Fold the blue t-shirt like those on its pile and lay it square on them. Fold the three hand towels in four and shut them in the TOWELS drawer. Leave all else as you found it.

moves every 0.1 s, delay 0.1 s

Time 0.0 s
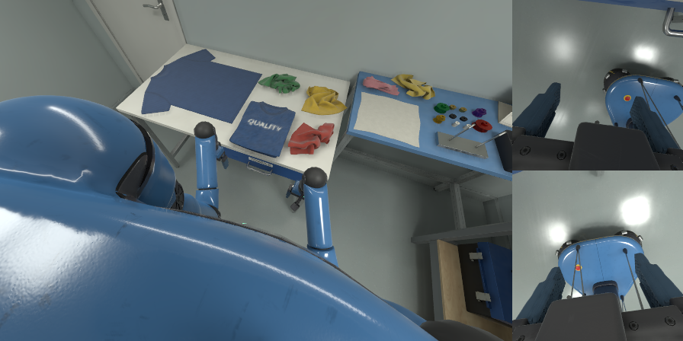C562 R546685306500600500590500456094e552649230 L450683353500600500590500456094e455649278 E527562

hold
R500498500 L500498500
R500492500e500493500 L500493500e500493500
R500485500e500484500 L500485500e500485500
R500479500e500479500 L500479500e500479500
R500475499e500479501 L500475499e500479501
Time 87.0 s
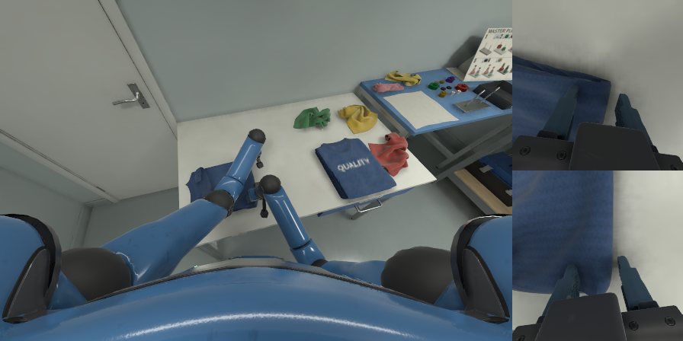C557 R495687327475595519593518531052e549652249 L484687379476596515593519530051e468629296 E500557

hold
hold
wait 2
R499501500 L499501500
R499502500 L499503500
R499502500 L499503500
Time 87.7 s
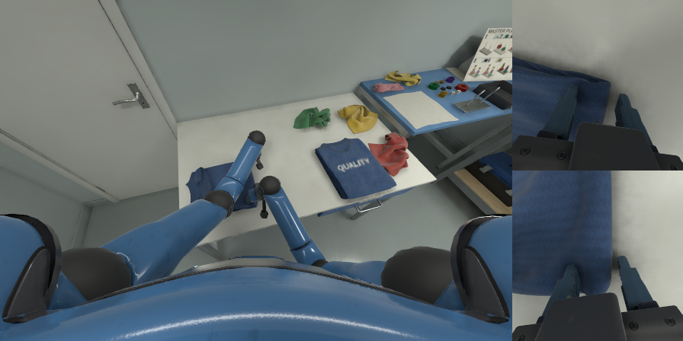C557 R495688327475595519593519531052e549652248 L484689379476596515593519530052e468629296 E500557

R500502500 L499503500
R500503501 L499503501
R499503501 L499504501
R499503501
L499503500
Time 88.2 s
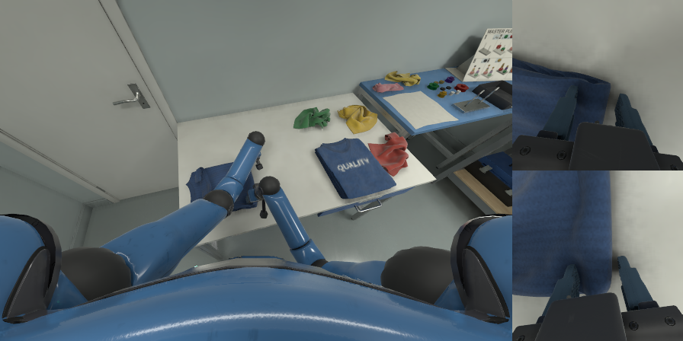C557 R495689328475595520593518531052e549652249 L484690380476596515594518530051e468629297 E500557

hold
hold
R499503501500500500497 L499503500499500501497
R499503501500500500508
hold
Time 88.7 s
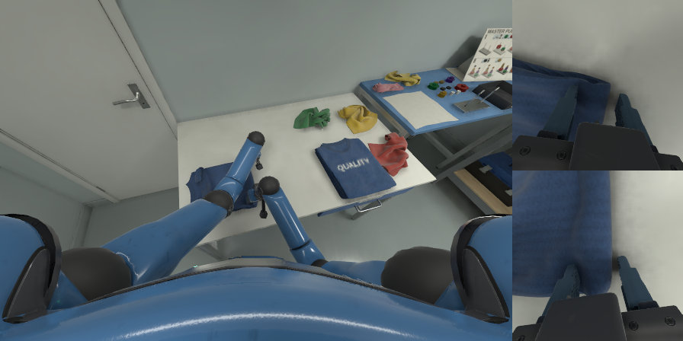C557 R495689328476595520593518531052e549652249 L484689380476596515594518530051e468629297 E500557

R499502501500500501497 L499503500500500500508
hold
L499503501500500500497
R499502501500500500497
R500502501
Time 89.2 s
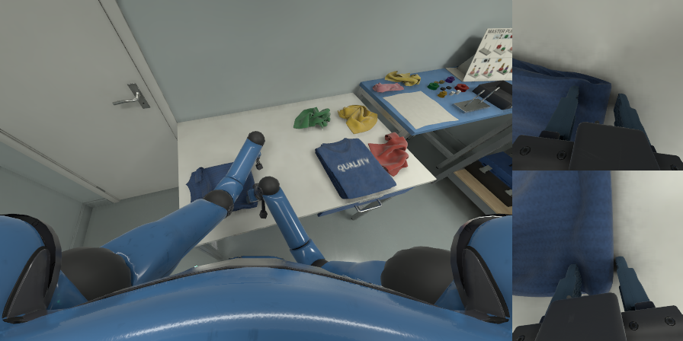C557 R495689327475595520593518531047e549652249 L484690379477596515594518530049e468629297 E500557

R500502501500500500497 L499503500500500501508
L500503500500500500497
R500502501500500500497
hold
R500502501500500500497 L500503501500500501496
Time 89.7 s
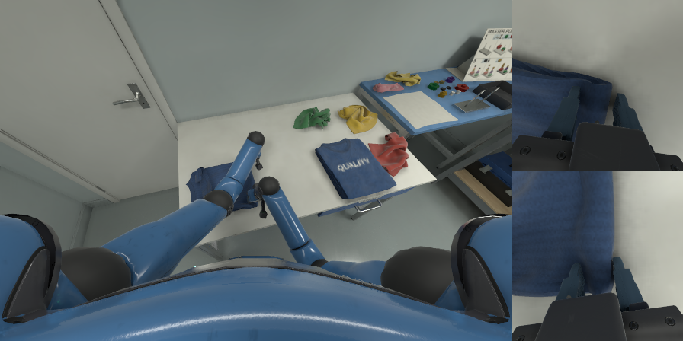C557 R495689327475595520593518531040e549652249 L484690379477596515594518530045e468629297 E500557

L500502501500500501497
R501502501500500500497
L499502500500500500497
R500503501500500499497 L499503500
L500503501500500500497
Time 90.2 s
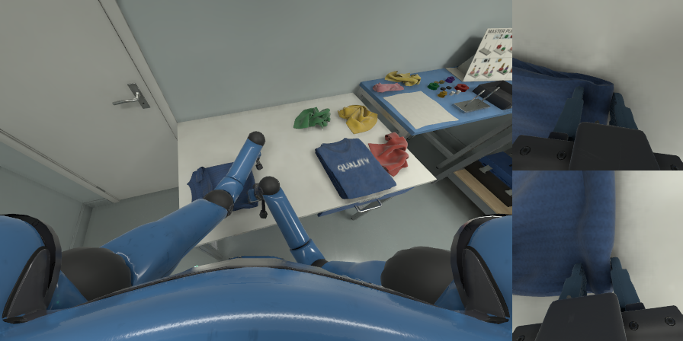C557 R495689327474595520593519531034e549652249 L484690379476596515594519530037e468629297 E500557

R501502500500500500497 L500503501
L500504501500500500497
R501503501500500499497
L500504500500500499497
R500503501500500499497
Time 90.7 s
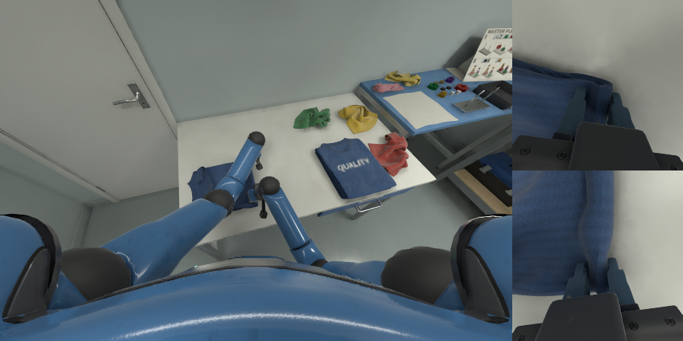C557 R495689328474595520593519531027e549652249 L484690380476596515594519530032e468629297 E500557

L500504501500500500497
R501503501500500500497
L500505500500500499497
R501503500500500499497
R500504500 L500504500500500499497
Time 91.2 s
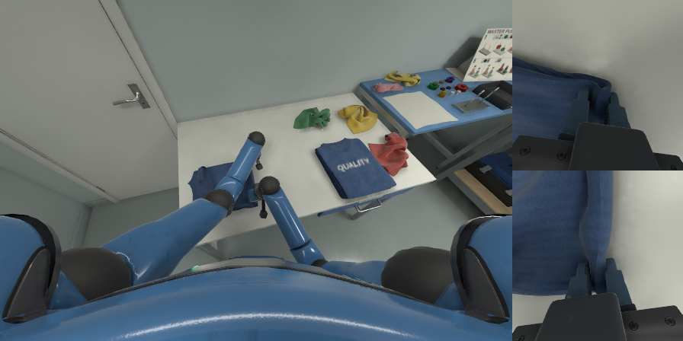C557 R495689328474595520593519531023e549652249 L484690380476596515594519530024e468629297 E500557

R500504501500500499497
L500505501499500500497
hold
R500503500 L500504500500500499500
hold
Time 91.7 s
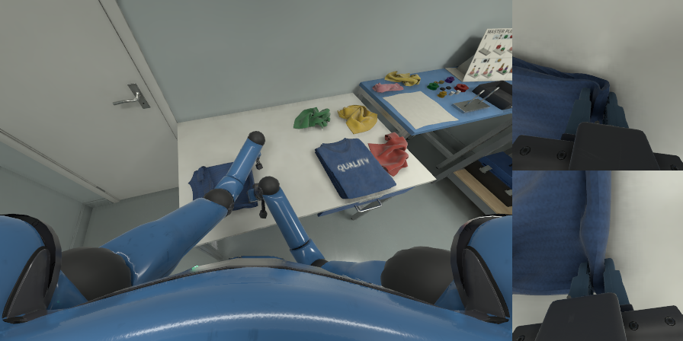C557 R495689328475595520593518531019e549652249 L483690380475596514593520530021e468628298 E500557

R500504501499500500497
R500504500499500500508
R500503500500500500497
hold
hold
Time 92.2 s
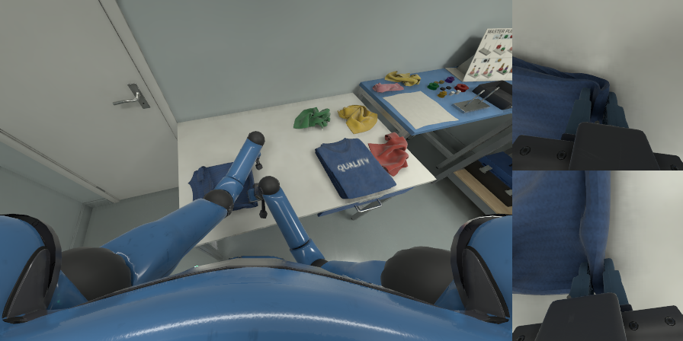C557 R495689328475595520593519530018e549652249 L484690380476596515594519530021e468629297 E500557

R500504500500499499508
R500504500500499499497
hold
hold
R500504500499500500494 L500504500500500500492
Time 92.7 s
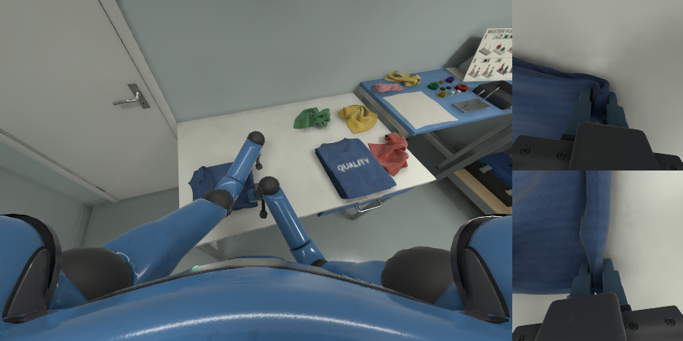C557 R495689328475595520593518531015e549652249 L484690380476596515594519530021e468629297 E500557

hold
R501504501500500499496
hold
L500505500500500500494
hold
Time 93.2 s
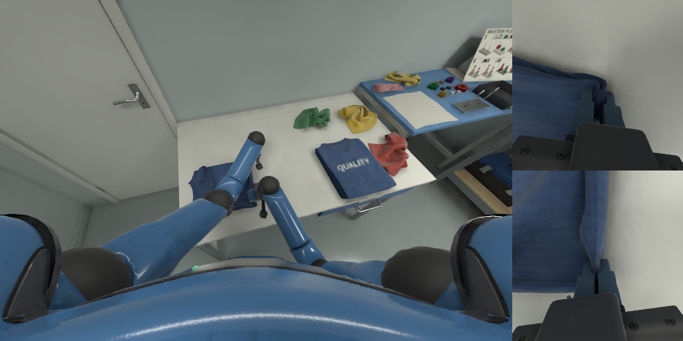C557 R495689328475595520593518531008e549652249 L484690380476596515594519530015e468629297 E500557

R500501500500500500497 L498502500500500499495
R500497500501500500497 L498497500500500498500
R500493500503500500497 L498493500501501498500
R499488500504501500500 L498489500502501498500
R499484499504501500500 L498483499503500497497
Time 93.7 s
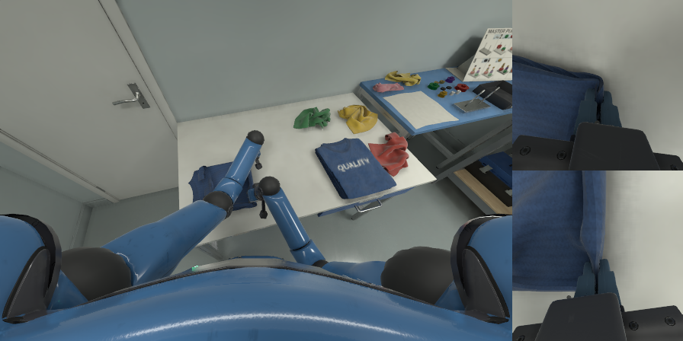C557 R495687327474594522593518531007e549652248 L483687379478596516594517529009e467630295 E500557

R498481499505500501500 L498479498503500497497
R498477499506500501500 L497475499503501497497
R498474499506500501500 L497473499504501496497
R497471499507500501500 L496471499504501496497
R496469499508501501500 L495468499504501496500
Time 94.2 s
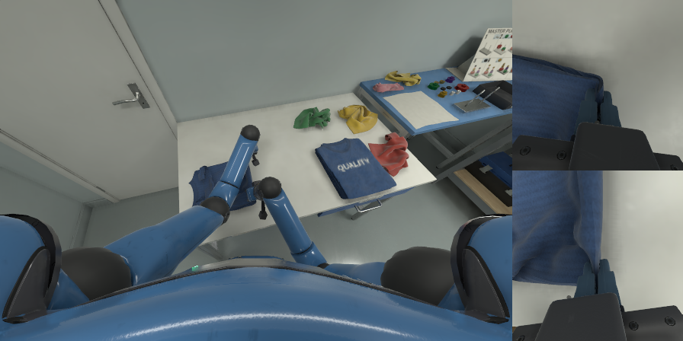C557 R494676327473591531593516532007e550652246 L482675378484596522595509529008e464634292 E500557

R496467498509501501500 L495466499505502495500
R495466498509501501500 L495466498506502494500
R495466498509501500500 L495467498506502495500
R495467499508501500500 L495469499506503495500
R495470499508500501500 L495471499506503495500
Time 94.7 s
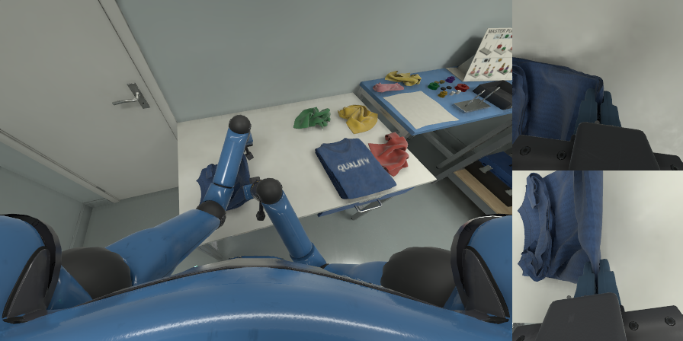C557 R491658326473584546594512533007e549652246 L479657377494594532597498526008e461636290 E500557

R495473499507500501500 L495474499505502496500
R495476499506501501500 L496477499505501497500
R496479499506501500500 L496480499504501497500
R497483499505500500500 L496483500503501497500
R497486499504500501500 L497486500503501497500
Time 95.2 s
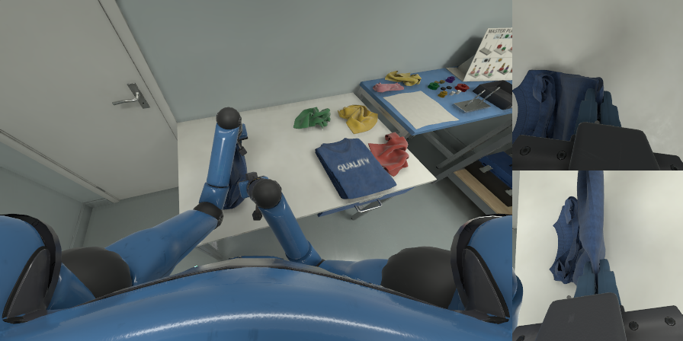C557 R489643325473577557594509533007e546651249 L477643377502591541597488522008e459636290 E500557

R497488499503501501500 L498489500503501498500
R498490499503500500500 L498492500502501499500
R499494499 L499495500501501499500
L500498500
hold
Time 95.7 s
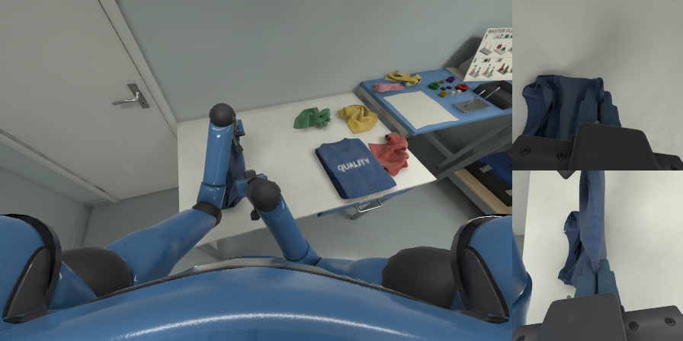C557 R488638325472574561594508533007e544651250 L476638377505589544597484519008e458636290 E500557

hold
hold
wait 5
R500498500 L500499500
R500495500e500496500 L500495500e500496499
R500490499e500490500 L500490500e500490499
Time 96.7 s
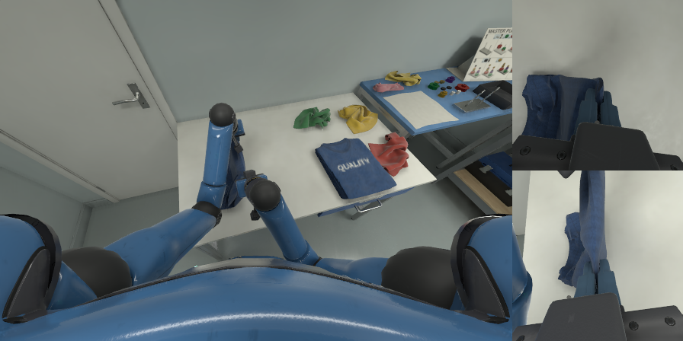C557 R487638325472574561594508534007e544651250 L476638377506589544597484519008e458636290 E500557

R500484499e501484499 L500484500e500484499
R501479499e500480500 L500479500e500480500
R501474499e497479503 L500475500e500478501
R500475499e497479503 L500476500e500479501
R500477500e498480502 L500477500e500479501
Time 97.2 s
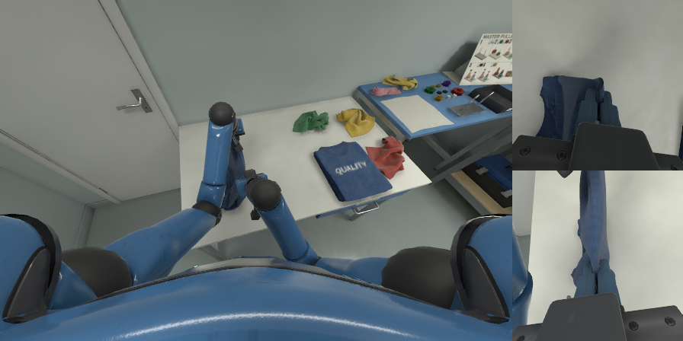C557 R488637325472574561594508534007e543651251 L476637377506589544597484519008e458636291 E500557

R500480500e500480500 L500480500e500481500
R500480499e500480500 L500481500e500481499
R500481499e501480499 L500481500e500481499
R500480499e500480500 L500480500e500480499
R500479499e500480500 L500479500e500480500
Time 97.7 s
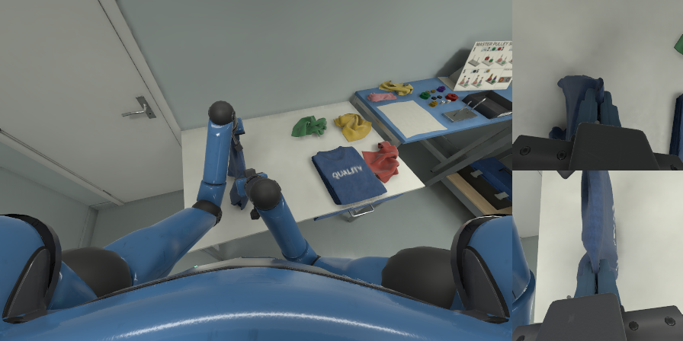C557 R488636325472574561594508534007e543651251 L476636377506589544597484519008e458635291 E500557

R500479499e500480500 L500480500e500481499
R500480500e500480500 L500480500e500481499
R500480500e500480500 L500480500e500481499
R500480499e500480499 L500480500e500481499
R500480499e500480500 L500480500e500481499
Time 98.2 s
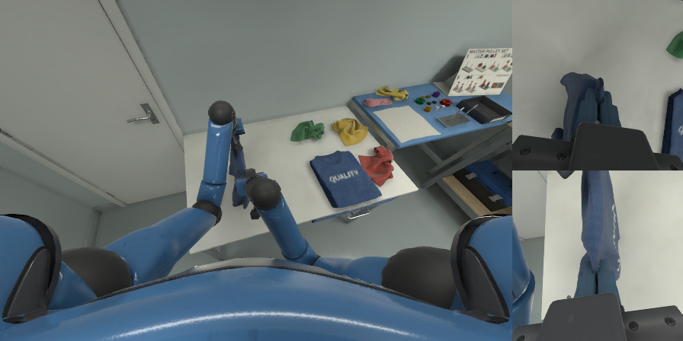C557 R487636325472574561594508533007e543651251 L476636377506589544597484519008e458635291 E500557

R501480499e500480500 L500480500e500481499
R501480499e500480500 L500481500e500481499
R500481499e501480499 L500482500e500481499
R500483499e502480498 L500483500e499482497
R500487499e504482496 L500487500e499484496
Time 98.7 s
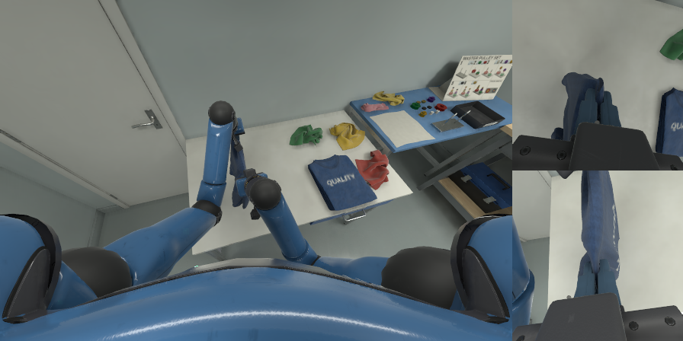C557 R488636325472574561594508533007e543651251 L476636377506589544597484519008e458635291 E500557

R500492500e503489497 L500493500e499491497
hold
hold
hold
hold
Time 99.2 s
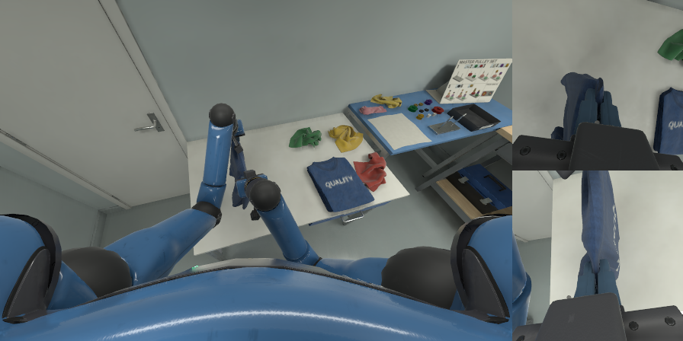C557 R488638325472574561594508533007e544651250 L476638377506589544597484519008e457636290 E500557

hold
hold
hold
R502499500 L499499500501499499500
R503499501501499498500 L498499500501498499500
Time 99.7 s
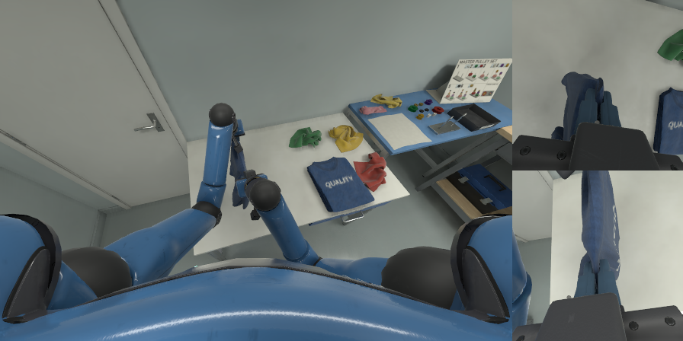C557 R488638325472574561594508534007e544651250 L476638377506589544597484519008e457636290 E500557

R504499502501498497500 L498499500501497499500
R504499503501497498500 L498499501501497499500
R505498503501497498500 L497499501501497499500
R506498503502497497500 L497499501501497498500
R506499503502497497500 L497499500501497498500
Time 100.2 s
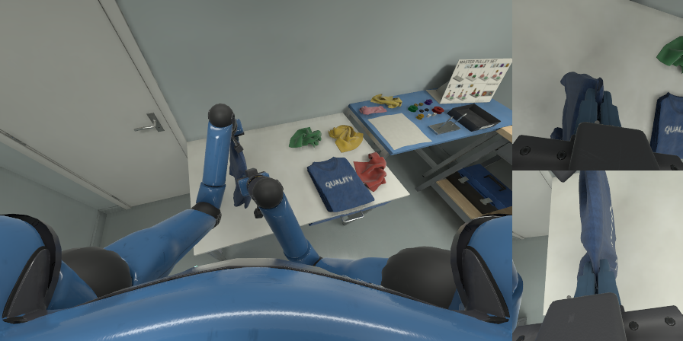C557 R490638327473575561593504537007e544651251 L474638377505589546595483524008e457636290 E500557

R506499503502497497500 L496499500501496498500
R506499504502496496500 L496499501502496498500
R507499505502496496500 L496499501502495498500
R508498506502496496500 L495499501502495498500
R508498507502495495500 L495499501501494498500
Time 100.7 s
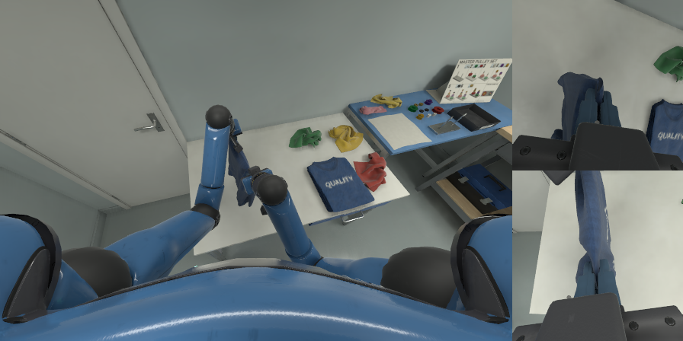C557 R493637329473574561590497543007e545651251 L472637377504588548593479531008e456637289 E500557

R508499507502495495497 L495499501501494498497
R509499508503495494500 L495499501502493497500
R510499508503494494500 L495499500502493497500
R511498509503493494500 L495499500502493497500
R511498510503493493500 L496499501503492497500
